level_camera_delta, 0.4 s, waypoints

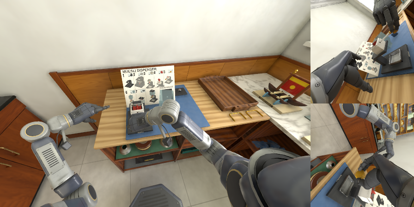R -87 465 292, -16 86 49, -96 -1 -29, 24, tips 15 25 124, 24 62 125, 7 67 126, -10 43 56, -22 42 51. L -296 443 356, 22 76 61, -70 56 -45, 69, tips 15 10 124, 15 -103 125, 6 -44 74, -10 -40 66, -21 -39 59. Base. Camera 654, 0 71 70, 100 0 0

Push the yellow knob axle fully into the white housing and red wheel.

R498500506498501500485t501523493i498493498m499484494r500499500l501499501 L500500500500500500499t500500501i500500500m500500500r500500500l500500500 B500500500
